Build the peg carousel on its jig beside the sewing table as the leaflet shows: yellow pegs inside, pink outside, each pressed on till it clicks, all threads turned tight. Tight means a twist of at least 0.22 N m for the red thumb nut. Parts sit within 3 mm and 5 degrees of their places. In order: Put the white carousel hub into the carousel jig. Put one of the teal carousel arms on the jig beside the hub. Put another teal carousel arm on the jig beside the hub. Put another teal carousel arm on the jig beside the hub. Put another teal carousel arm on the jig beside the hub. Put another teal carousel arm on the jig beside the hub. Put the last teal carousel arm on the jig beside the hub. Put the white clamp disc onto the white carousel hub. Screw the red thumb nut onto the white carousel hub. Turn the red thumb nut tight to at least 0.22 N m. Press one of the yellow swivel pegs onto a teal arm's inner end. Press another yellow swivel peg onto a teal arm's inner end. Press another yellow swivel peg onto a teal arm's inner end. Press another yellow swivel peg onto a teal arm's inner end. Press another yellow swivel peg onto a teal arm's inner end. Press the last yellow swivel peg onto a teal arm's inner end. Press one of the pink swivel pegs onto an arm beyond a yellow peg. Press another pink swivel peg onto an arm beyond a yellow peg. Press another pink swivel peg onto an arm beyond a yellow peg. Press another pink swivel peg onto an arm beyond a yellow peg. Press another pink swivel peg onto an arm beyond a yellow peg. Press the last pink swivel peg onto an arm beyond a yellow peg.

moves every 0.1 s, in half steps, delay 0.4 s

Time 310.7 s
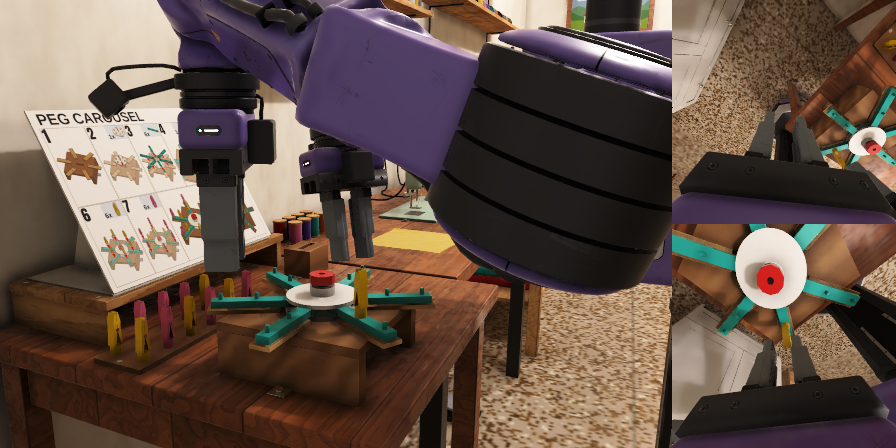C512 R505549423511597479586501550024e531500511 L477537374500600500496500600028e526508311

R409502596511546502500e510484519
R409506596511548502500e505488510
R412512596513548501500e502496504
R414524593513548501500e500506500
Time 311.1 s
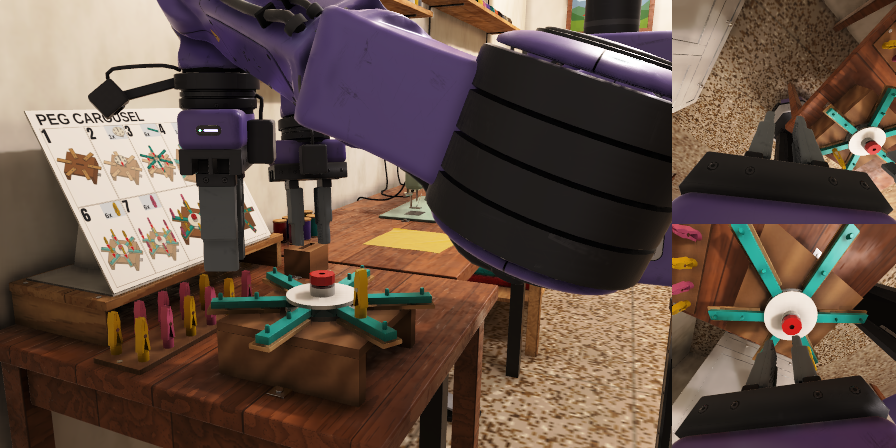C512 R490548437504598483596500527024e533498517 L477537374500600500496500600028e526508311

R417536590511546499500
R424554582511546499500
R432568576511544499500
R443574562510540498500
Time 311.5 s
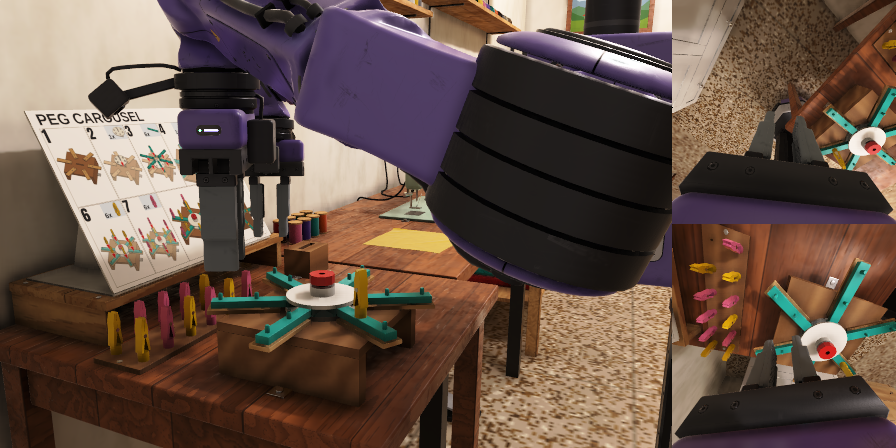C512 R475549454500599489600500499024e534496519 L477537374500600500496500600028e526508311

R454572553508536499500e487540475
R466562536506526500500
R478552526504518501500
R488534514503510500500
